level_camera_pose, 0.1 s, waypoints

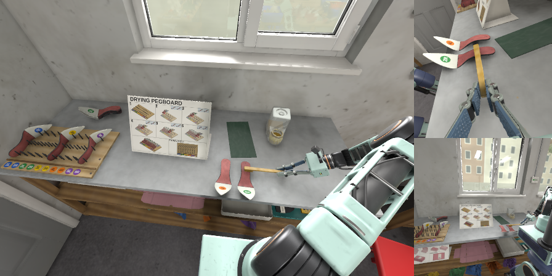R 355 715 412, -81 58 9, 12 2 99, 13. Base. Head 6 49. Camera 756, 0 75 66, 100 0 0
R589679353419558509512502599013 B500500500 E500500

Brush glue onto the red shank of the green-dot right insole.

R586679354419557509512502599010 E499500
